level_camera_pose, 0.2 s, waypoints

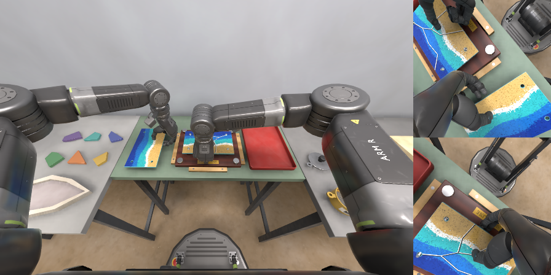R 8 474 356, 2 73 68, -1 68 -73, 36, tips 15 21 124, 24 72 125, 7 72 125, -10 40 66, -22 39 60. L -203 460 392, -62 79 1, -79 -62 0, 36, tips 15 -21 124, 24 -72 125, 6 -73 125, -10 -41 66, -21 -39 60. Base. Head 0 46. Camera 527, 0 75 66, 100 0 0
R502619339502573568499568427036t500500500i500500500m500500500r500500500l500500500 L449615348438579501421438500036t500500500i500500500m500500500r500500500l500500500 B500500500 E500500

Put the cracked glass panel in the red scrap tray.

R502618340502563578499578437036 Lt499501500
